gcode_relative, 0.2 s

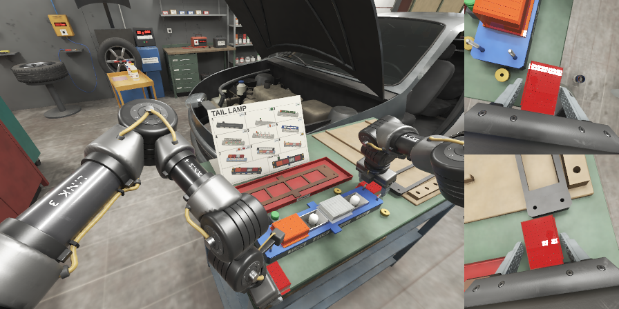R 726 -453 25, 22 -36 -91, -85 -52 0, 74. L 349 -50 25, 22 -36 -91, -85 -52 0, 74. Base. Camera 137 10 556, 80 10 -59, 12 -99 0

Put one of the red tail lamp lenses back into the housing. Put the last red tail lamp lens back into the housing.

T1 G91 G1 X0.1 Y-0.1 Z0.5 A0.0 B0.0 C0.0 S34.3
T2 G91 G1 X0.2 Y0.0 Z0.7 A0.0 B0.0 C0.0 S34.3
